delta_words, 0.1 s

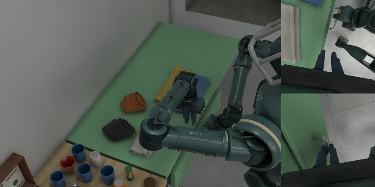R 173 1483 1273, -43 87 23, 78 49 -40, 10. L 89 1265 1170, 5 100 -3, 90 -6 -44, 18. Base. Camera 2174, -6 68 73, 100 8 0

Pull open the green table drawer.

R right 6 down 1 near 3 tipnear 1 close 9 L right 0 open 1 B500500500
